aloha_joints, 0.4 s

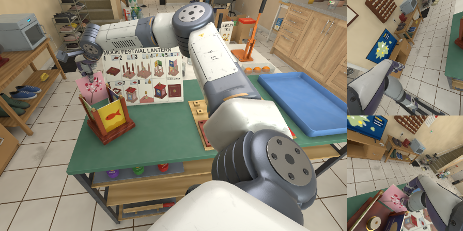R joints 110 45 -122 71 83 -42 40, 739 -358 244, 11 -2 -99, 99 -9 11, 0, tips 15 38 124, 24 53 125, 7 51 125, -10 43 56, -22 41 51. L joints 81 25 -68 101 50 -96 65, 594 52 274, 0 0 -100, -100 0 0, 96, tips 15 12 123, 21 -106 124, 4 -106 125, -13 -107 122, -28 -104 102. Torso joints 725. Base. Head -54 44. Camera 98 -67 621, 42 -58 -69, -81 -58 0
[1.418, 0.435, -1.189, 1.756, 0.870, -1.672, 1.142, 1.00, 0.015, 0.012, 0.123, 0.021, -0.106, 0.124, 0.004, -0.106, 0.125, -0.013, -0.107, 0.122, -0.028, -0.104, 0.102, 1.926, 0.779, -2.137, 1.241, 1.446, -0.726, 0.696, 0.00, 0.015, 0.038, 0.124, 0.024, 0.053, 0.125, 0.007, 0.051, 0.125, -0.010, 0.043, 0.056, -0.022, 0.041, 0.051, 0.725, 0.000, 0.000, 0.000, -0.947, 0.768]

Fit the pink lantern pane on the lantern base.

[1.418, 0.435, -1.189, 1.757, 0.870, -1.672, 1.143, 1.00, 0.015, 0.012, 0.123, 0.021, -0.106, 0.124, 0.004, -0.106, 0.125, -0.013, -0.107, 0.122, -0.028, -0.104, 0.102, 1.803, 0.783, -2.109, 1.239, 1.325, -0.654, 0.782, 0.00, 0.015, 0.049, 0.120, 0.023, 0.050, 0.123, 0.006, 0.044, 0.122, -0.010, 0.042, 0.056, -0.021, 0.041, 0.052, 0.725, 0.000, 0.000, 0.000, -0.947, 0.768]
